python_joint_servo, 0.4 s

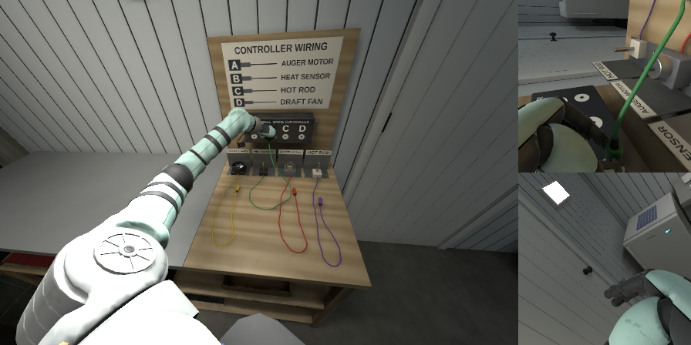R joints 2 90 45 137 -142 82 -53, 423 -335 466, 82 56 -12, 52 -82 -25, 81, tips 13 -10 103, 18 89 104, 3 90 105. L joints 48 55 -15 69 87 -62 -56, 672 422 174, 60 35 -72, -50 86 0, 4, tips 13 -29 104, 13 -53 105, 5 -38 53. Torso joints 281. Base. Head 36 37. Camera 110 51 558, 60 47 -65, 58 -81 -5
right.servo_j([0.029, 1.564, 0.781, 2.388, -2.486, 1.437, -0.917])
right.gripper.move(0.081)
right.move_thumb(0.013, -0.010, 0.103)
right.move_index(0.018, 0.089, 0.104)
right.move_middle(0.003, 0.090, 0.105)
left.servo_j([0.843, 0.958, -0.270, 1.200, 1.511, -1.082, -0.972])
left.gripper.move(0.004)
left.move_thumb(0.013, -0.029, 0.104)
left.move_index(0.013, -0.053, 0.105)
left.move_middle(0.005, -0.038, 0.053)
torso.move(0.281)
base.move(0.000, 0.000, 0.000)
head.move(0.622, 0.641)

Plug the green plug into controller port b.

left.servo_j([0.811, 0.995, -0.270, 1.308, 1.499, -1.102, -0.877])
left.gripper.move(0.009)
left.move_thumb(0.013, -0.024, 0.104)
left.move_index(0.015, -0.058, 0.106)
head.move(0.620, 0.640)
